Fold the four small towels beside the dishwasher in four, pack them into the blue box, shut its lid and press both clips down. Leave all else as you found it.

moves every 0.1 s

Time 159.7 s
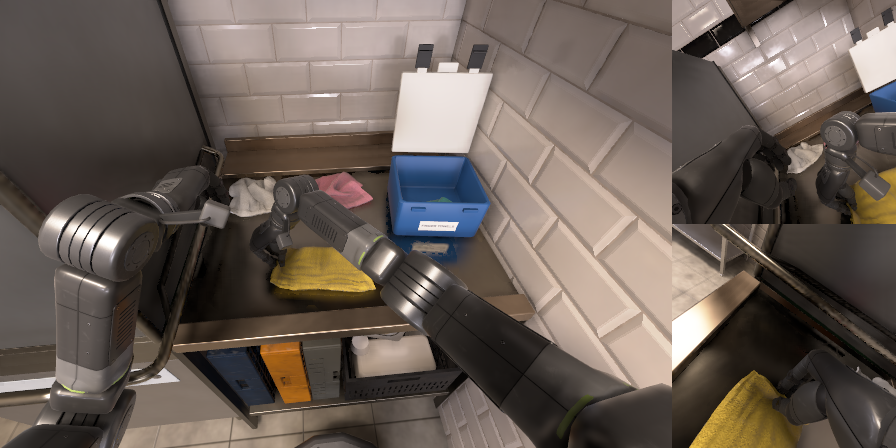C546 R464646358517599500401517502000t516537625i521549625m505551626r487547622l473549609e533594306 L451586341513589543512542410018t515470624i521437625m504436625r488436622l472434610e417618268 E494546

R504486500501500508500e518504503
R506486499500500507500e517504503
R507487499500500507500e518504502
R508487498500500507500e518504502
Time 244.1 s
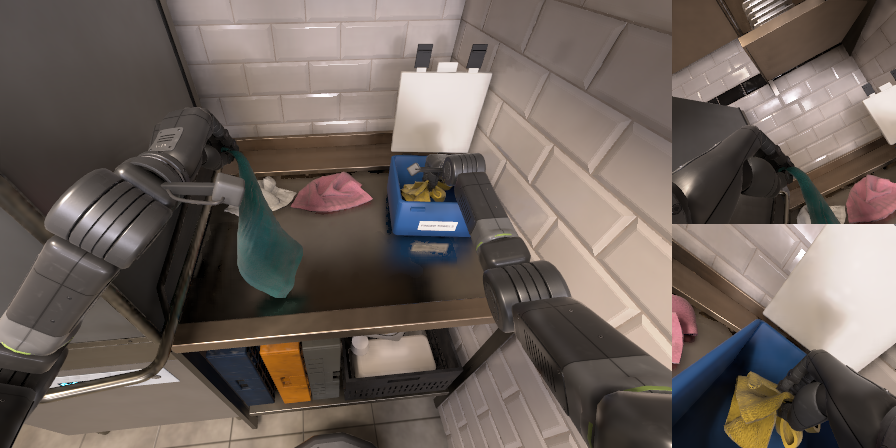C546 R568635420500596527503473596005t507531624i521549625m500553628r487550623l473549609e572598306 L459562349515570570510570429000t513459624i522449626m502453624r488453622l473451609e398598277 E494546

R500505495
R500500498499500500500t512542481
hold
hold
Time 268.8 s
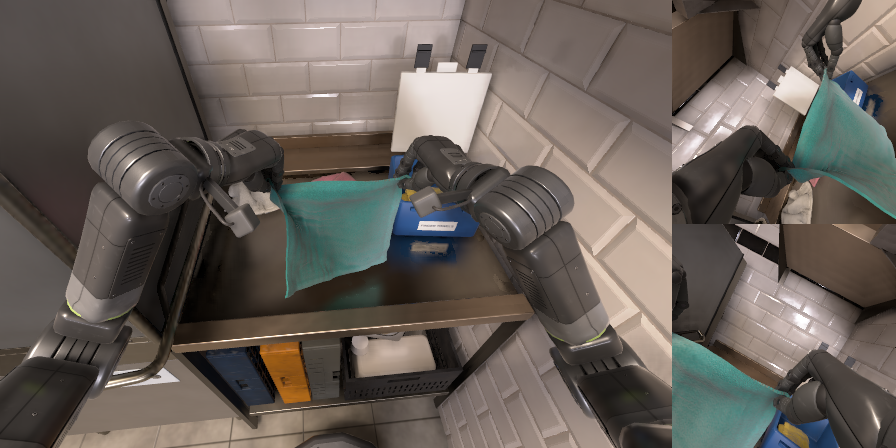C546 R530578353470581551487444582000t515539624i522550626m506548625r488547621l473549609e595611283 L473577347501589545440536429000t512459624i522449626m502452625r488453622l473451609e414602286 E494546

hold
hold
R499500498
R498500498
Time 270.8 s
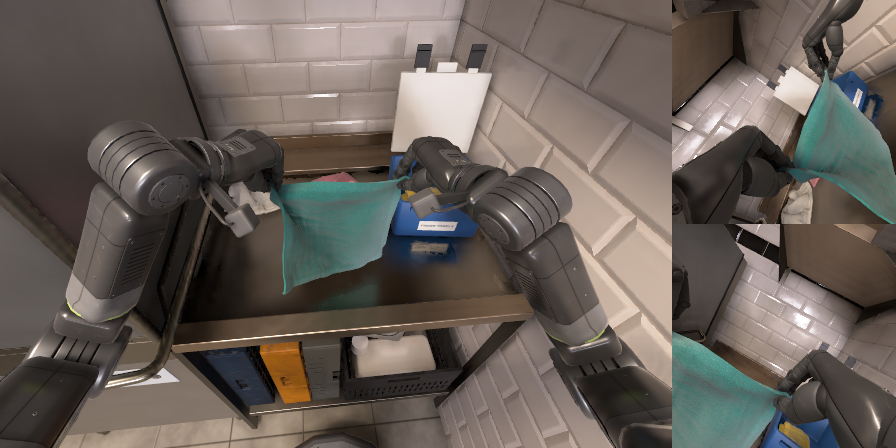C546 R530578353470581551487444582000t515539624i522550626m506548625r488547621l473549609e594611283 L473577347501589545440537429000t512459624i522449626m502452625r488453622l473451609e414602286 E494546

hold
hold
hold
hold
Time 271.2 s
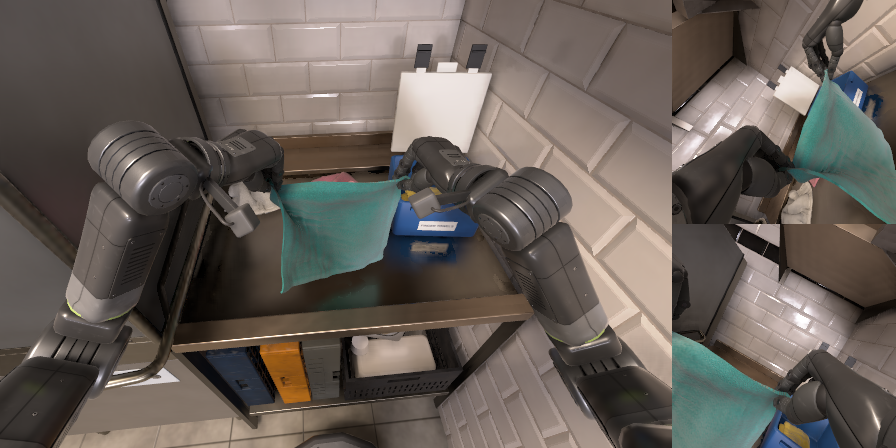C546 R530578353470581551487444582000t515539624i522550626m506548625r488547621l473549609e594611283 L473577347501589545440537429000t512459624i522449626m502452625r488453622l473451609e414602286 E494546

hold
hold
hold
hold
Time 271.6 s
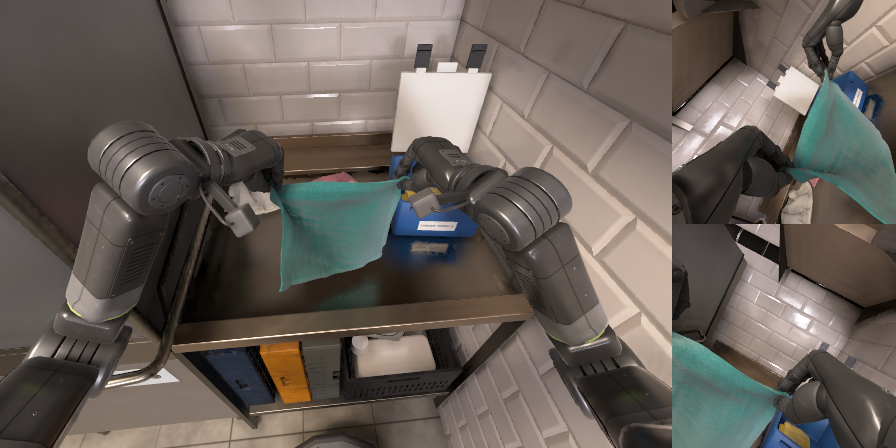C546 R530578353470581551487444582000t515539624i522550626m506548625r488547621l473549609e594611283 L473577347501589545440537429000t512459624i522449626m502452625r488453622l473451609e414602286 E494546

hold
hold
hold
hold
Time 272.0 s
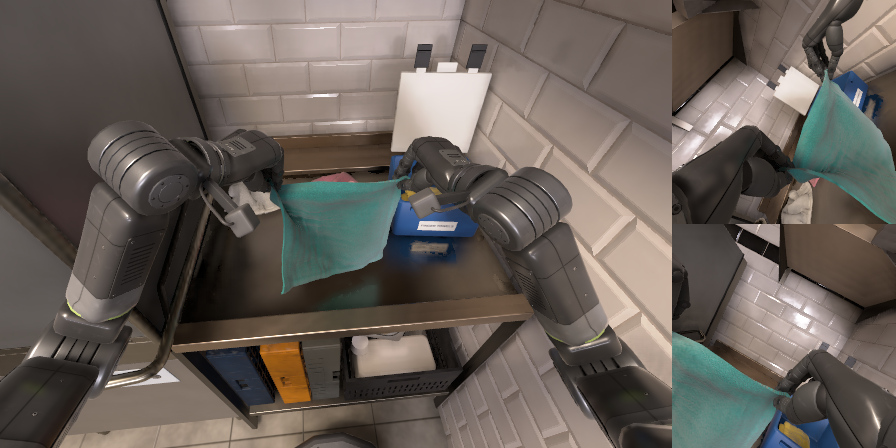C546 R530578353470581551487444582000t515539624i522550626m506548625r488547621l473549609e594611283 L473577347501589545440537429000t512459624i522449626m502452625r488453622l473451609e414602286 E494546

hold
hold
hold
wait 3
Le509505500
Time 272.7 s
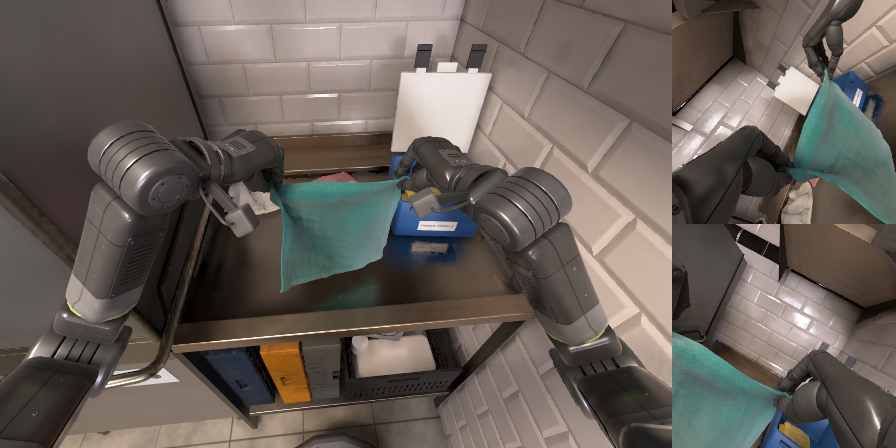C546 R530578353470581551487444582000t515539624i522550626m506548625r488547621l473549609e594611283 L473577347501589545440537429000t512459624i522449626m502452625r488453622l473451609e414602286 E494546

Le524513500
Le533517499
Le536516498
Le538514498
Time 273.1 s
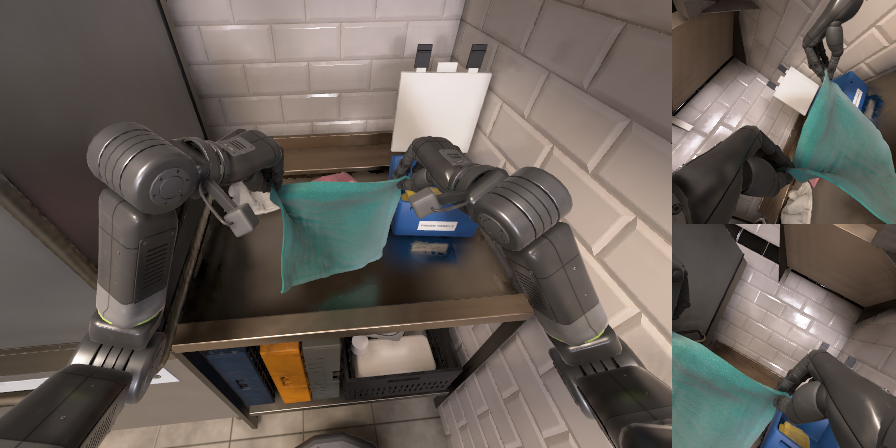C546 R530578353470581551487444582000t515539624i522550626m506548625r488547621l473549609e594611283 L473577347501589545440537429000t512459624i522449626m502452625r488453622l473451609e426609285 E494546

Le539511498
Le536508498
hold
hold
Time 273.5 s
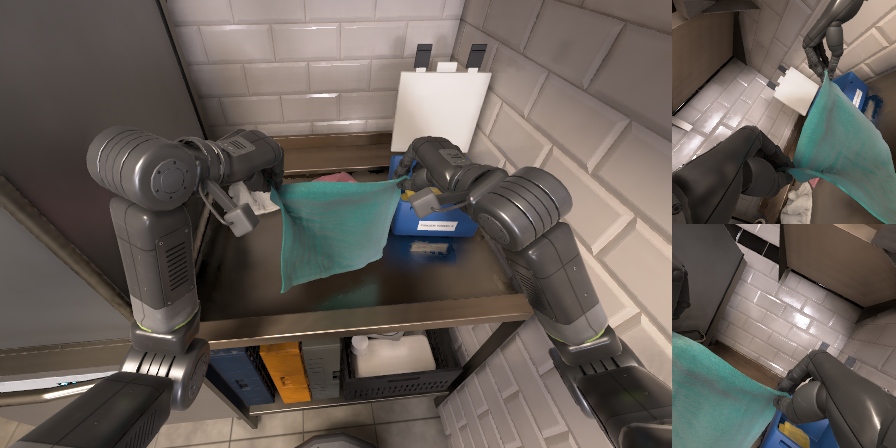C546 R530578353470581551487444582000t515539624i522550626m506548625r488547621l473549609e594611283 L473577347501589545440537429000t512459624i522449626m502452625r488453622l473451609e440612284 E494546

L498499499500500501500
hold
hold
hold
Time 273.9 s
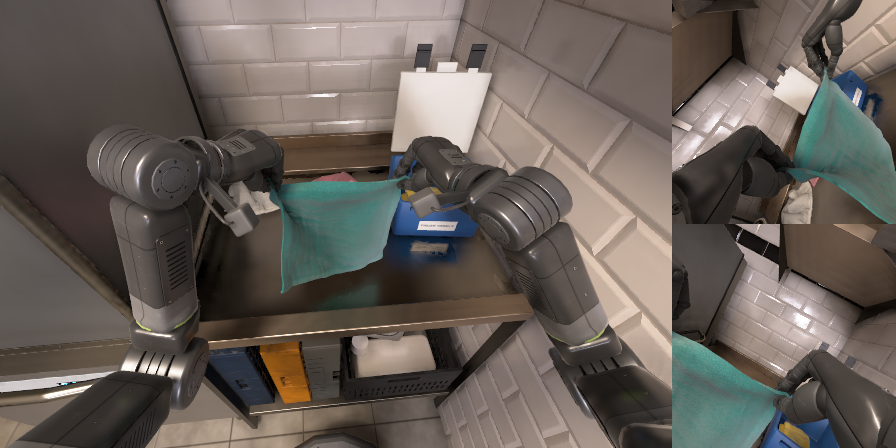C546 R530578353470581551487444582000t515539624i522550626m506548625r488547621l473549609e594611283 L473577347501590545440536429000t512459624i522449626m502452625r488453622l473451609e439612284 E494546

hold
hold
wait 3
Re493504500
Re482512499
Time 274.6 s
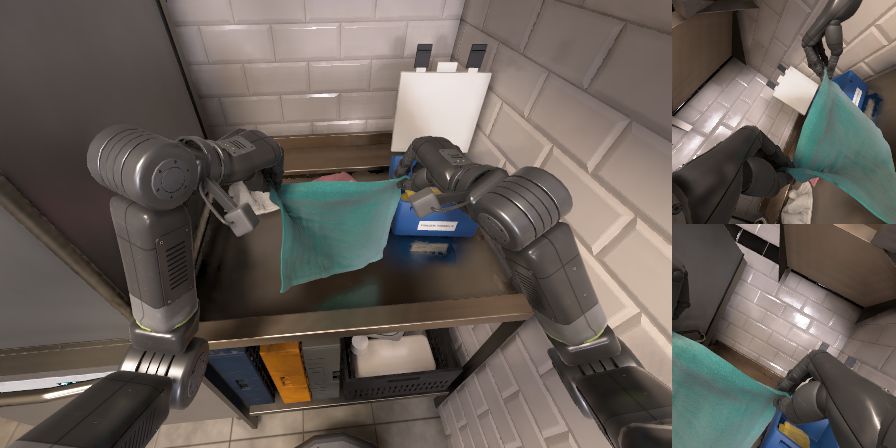C546 R530578353470581551487444582000t515539624i522550626m506548625r488547621l473549609e593612283 L473577347501590545440536429000t512459624i522449626m502452625r488453622l473451609e439612284 E494546

Re472517498
Re467517497
Re467515497
Re466513498
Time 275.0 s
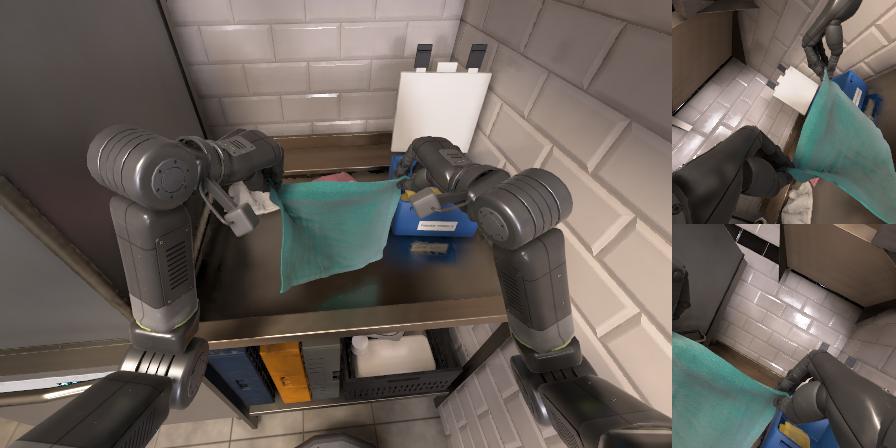C546 R530578353470581551487444582000t515539624i522550626m506548625r488547621l473549609e580619281 L473577347501589545440536429000t512459624i522449626m502452625r488453622l473451609e439612284 E494546

Re477508499
L500499499
hold
hold
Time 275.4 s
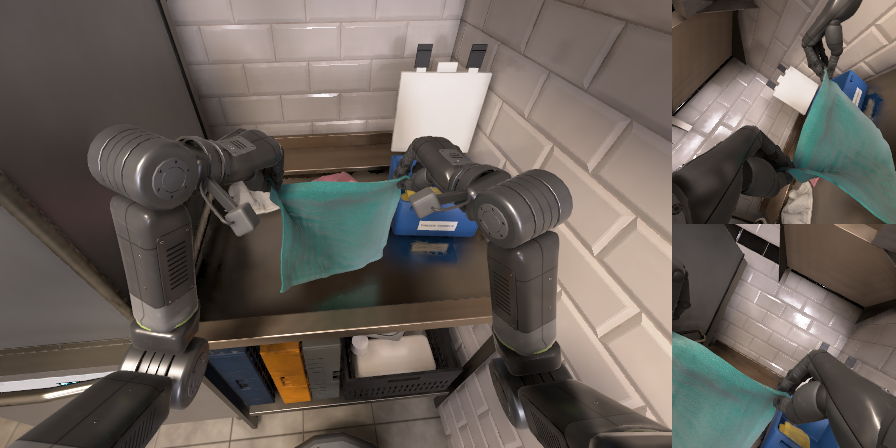C546 R530578353470581551487444582000t515539624i522550626m506548625r488547621l473549609e574621281 L473577347501590545440536429000t512459624i522449626m502452625r488453622l473451609e440612284 E494546

hold
hold
hold
hold
hold
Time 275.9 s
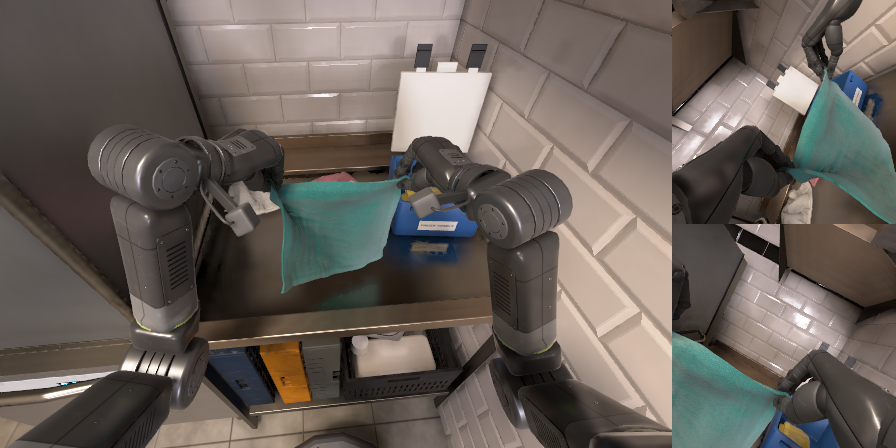C546 R530578353470581551487444582000t515539624i522550626m506548625r488547621l473549609e574621281 L473577347501590545440536429000t512459624i522449626m502452625r488453622l473451609e440612284 E494546

R499505498498500499500 L499506497499501500500e494503495
R498512496495499499500 L498513495e483506491
R498518496493498498500 L496519495499501501500e476508487
R497522498492498497500 L495523497498502502500e474507486
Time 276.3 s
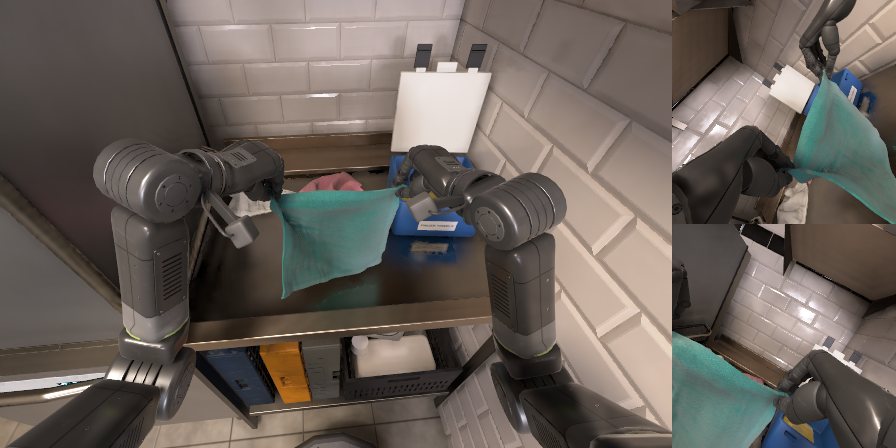C546 R529584352471584545485449585000t515539624i522550626m506548625r488547621l473549609e575622280 L473582346500590543439534429000t512459624i522449626m502452625r488453622l473451609e433614281 E494546

R496522502494499498500 L496523502498503502500e474504487
R497523507495500498500 L496523507499502502500e475502490
R497521512496499498500 L496521511499502503500e484501493
R496521515497499498500 L496521515499502503500
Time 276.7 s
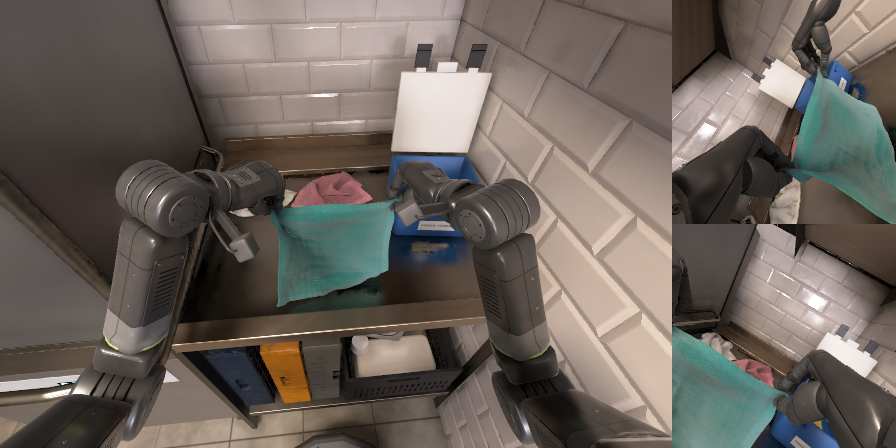C546 R528594355473589537482457589000t515539624i522550626m506548625r488547621l473549609e575623277 L471593349498591541435530430000t512459624i522449626m502452625r488453622l473451609e424616277 E494546

R496520517497500498500 L497520517499503503500
R496520517497500498500 L497520516500503503500
R496518518498500498500 L496519517500503503500
R496518517498500498500 L495519517500503503500
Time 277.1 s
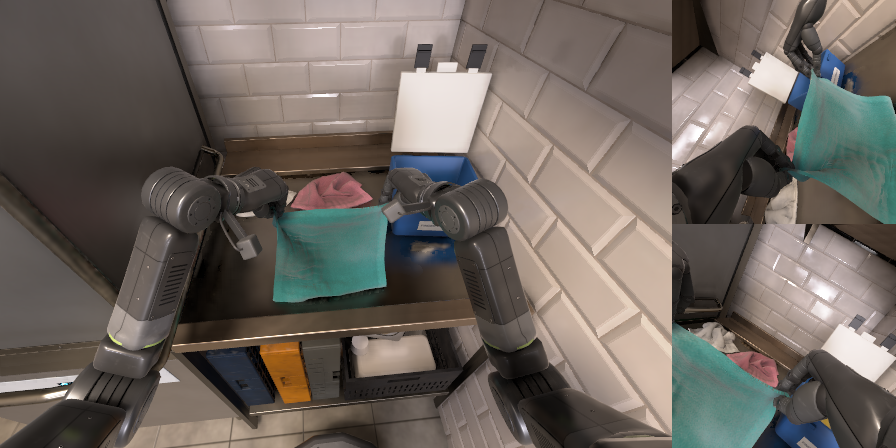C546 R526604363476591533480462590000t515539624i522550626m506548625r488547621l473549609e574623278 L469602357496591540431526433000t513459624i522449626m502452625r488453622l473451609e422616275 E494546

R496518517498499498500 L496518517501504503500
R497518518499499498500 L496519517501504503500
R497517518499500498500 L496518517500504503500
R496518517498500498500 L497519517500504503500
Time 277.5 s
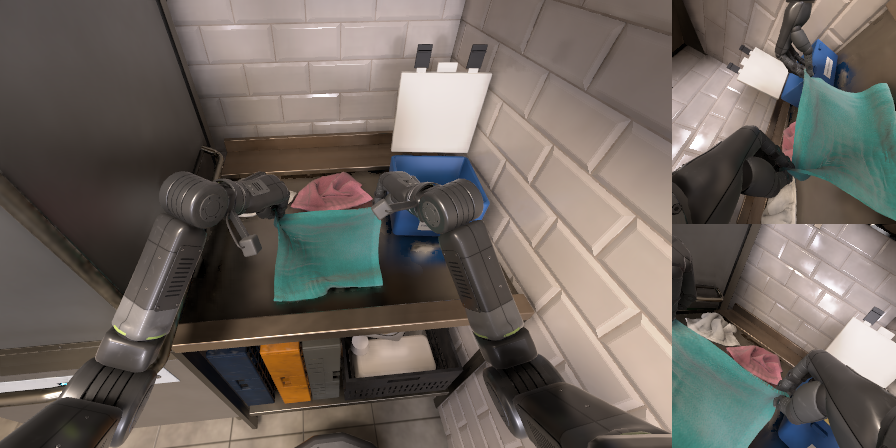C546 R525612371479593530478465591000t515539624i522550626m506548625r488547621l473549609e572622280 L468611365494591540426523437000t513458624i522449626m502452625r488453622l473451609e421615275 E494546

R496518517498500498500 L496518517501503504500
R496518518498500498500 L496518517501503503500
R497518518498500498500 L497518517500504503500
R497518518499500498500 L497519518500504503500
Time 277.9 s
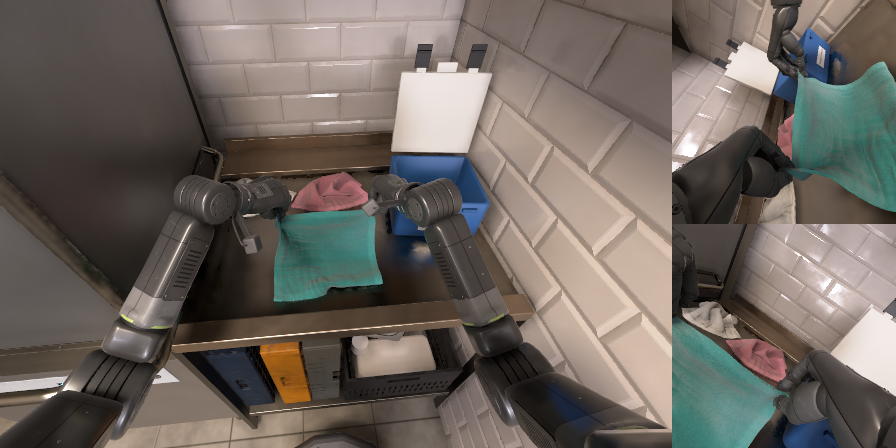C546 R523621379482595527477469592000t515539624i522550626m506548625r488547621l473549609e570621283 L466620373492591541422519441000t513458624i522449626m502452625r488453622l473451609e421614277 E494546

R497518518499500498500 L496518518501503502500
R497518518499500498500 L496518517501503502500
R496517518499500498500e498492512 L497518517501503502500
R497517517498500498500e502489514 L497518518501503502500
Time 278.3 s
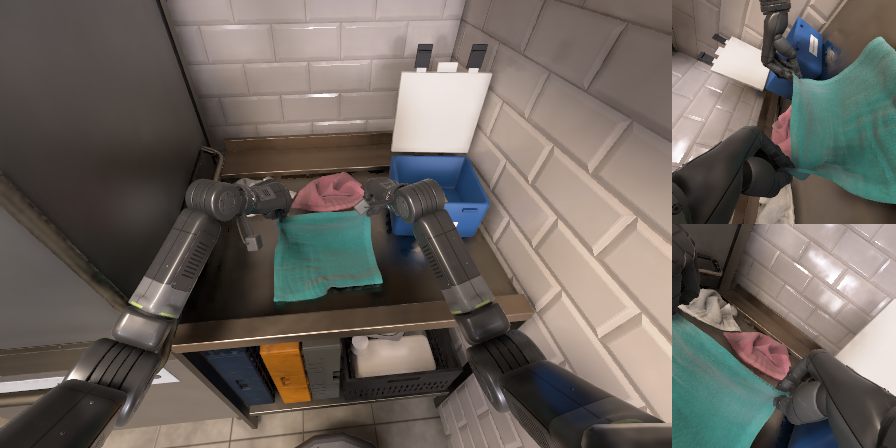C546 R521630387484596525476472593000t515539624i522551626m507548625r488547621l473549609e567618287 L465629381491590542418517445000t513458624i522449626m502452625r488453622l473451609e423611280 E494546

R498518517498500498500e499490513 L497519517500503502500
R498518516498500499500e495491512 L497519516
R498519515498500499500e497490513 L498521514501501501500e501492509
R498517513497500499500e500488514 L498520512e500492508
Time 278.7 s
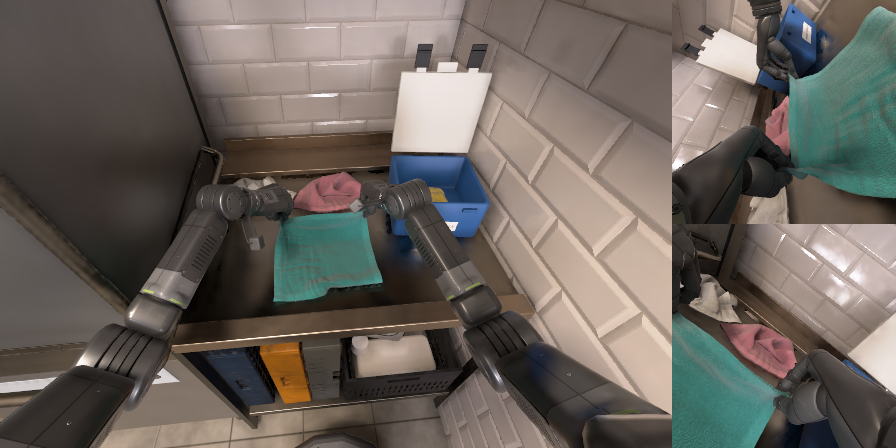C546 R520639395487597521475476594000t515539624i522551626m507548626r488547621l473549609e566614293 L464638389490590542416516448000t513458624i522449626m502452625r488453622l473451609e425608284 E494546

R499513509497500499500e499490511 L497516508
R500508505 L499510505
R500503501 L500504501
L500500499500500500500
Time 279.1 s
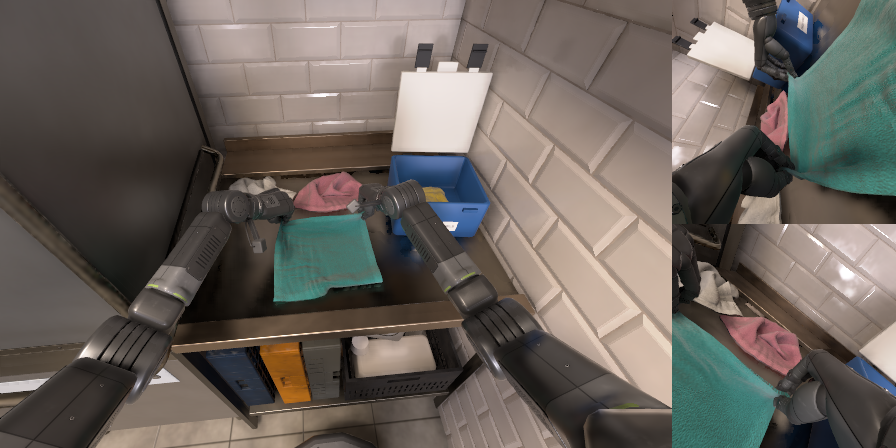C546 R520643397488598518475479595000t515539624i522551626m507548626r488547621l473549609e566611295 L463643391490590543416516448000t513458624i522449626m502452625r488453622l473451609e426607286 E494546

R501498499500500500500
hold
L499500500t507465481
L497503501t506475488i498515493m502504497r500496500l499496501
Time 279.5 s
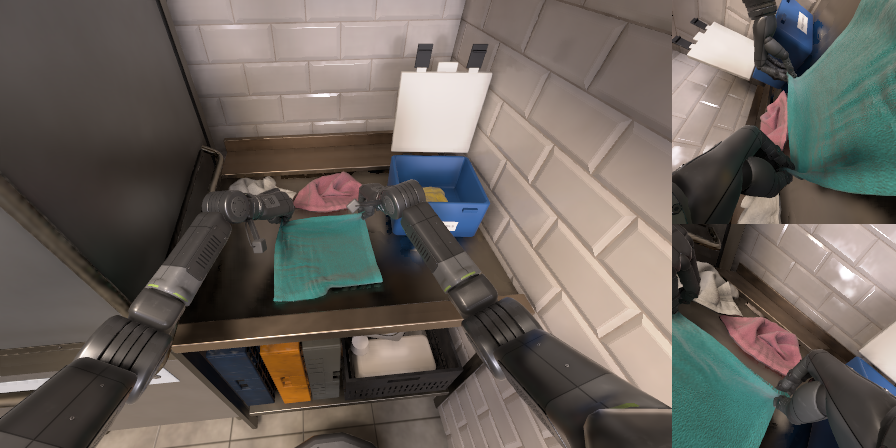C546 R520643398488598518475479595000t515539624i522551626m507548626r488547621l473549609e566611296 L463643392490590543416516448000t513458624i522449626m502452625r488453622l473451609e426607286 E494546

L496506502t503496497i499499498m502491500r499489500l500492501
L495506503t502511500i498487500m501485501r499484500l499483501
L494505503t500515500i496487499m501484500r500488500l500486500
L495502502t501517501i497489498m501488500r501491500l500490499
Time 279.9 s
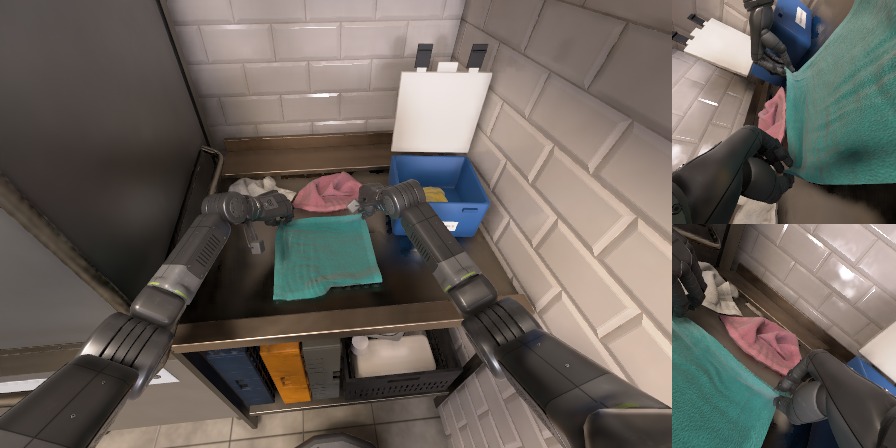C546 R520643398488598518475479595000t515539624i522551626m507548626r488547621l473549609e566611296 L461646393490590543416516448011t515465624i522439626m503439625r487439622l472437610e427606287 E494546

L498499501t500508501i498494499m501495500r501495500l501496499
L499498500t500501500i499498500
Lt500498500i500501501m500501500l500499500
hold
